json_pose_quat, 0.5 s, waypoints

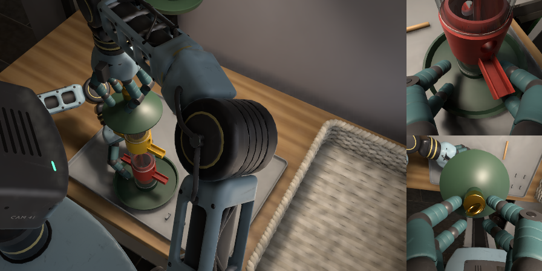R 363 104 362, -1 0 -100, 16 -99 0, 31, tips 18 -24 131, 19 24 131, -19 19 130, -19 -18 130. L 396 143 36, -26 -72 -64, -94 34 0, 60, tips 19 38 131, 19 -38 131, -19 -38 131, -19 38 131. Base. Camera -5 -303 970, 50 31 -81, 54 -84 1
{"right": {"position": [0.363, 0.104, 0.362], "rotation": [0.001, -0.997, -0.081, 0.003], "gripper": 0.031, "thumb": [0.018, -0.024, 0.131], "index": [0.019, 0.024, 0.131], "middle": [-0.019, 0.019, 0.130], "ring": [-0.019, -0.018, 0.130]}, "left": {"position": [0.396, 0.143, 0.036], "rotation": [0.345, 0.520, -0.743, 0.243], "gripper": 0.060, "thumb": [0.019, 0.038, 0.131], "index": [0.019, -0.038, 0.131], "middle": [-0.019, -0.038, 0.131], "ring": [-0.019, 0.038, 0.131]}, "base": [0.000, 0.000, 0.000]}

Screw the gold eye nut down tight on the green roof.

{"right": {"position": [0.377, 0.089, 0.361], "rotation": [0.002, -0.799, -0.601, 0.000], "gripper": 0.033, "index": [0.019, 0.025, 0.131], "middle": [-0.019, 0.024, 0.131], "ring": [-0.019, -0.024, 0.131]}, "left": {"position": [0.394, 0.143, 0.030], "rotation": [0.345, 0.520, -0.743, 0.242], "middle": [-0.019, -0.039, 0.132], "ring": [-0.019, 0.043, 0.132]}}
